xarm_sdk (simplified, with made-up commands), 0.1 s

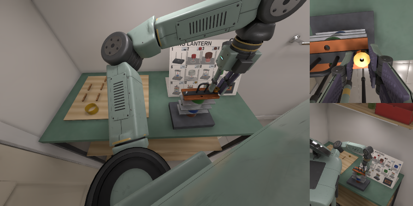R 376 -382 202, 1 0 -100, -47 -88 0, 23. Base. Head -27 52. Camera 223 -35 480, 55 -28 -79, -45 -89 0
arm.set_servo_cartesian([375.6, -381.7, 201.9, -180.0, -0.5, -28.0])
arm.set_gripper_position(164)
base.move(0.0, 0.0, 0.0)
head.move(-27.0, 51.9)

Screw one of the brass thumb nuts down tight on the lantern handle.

arm.set_servo_cartesian([375.4, -381.7, 201.9, -180.0, -0.5, -56.5])
arm.set_gripper_position(123)
base.move(-0.2, 0.0, 0.0)
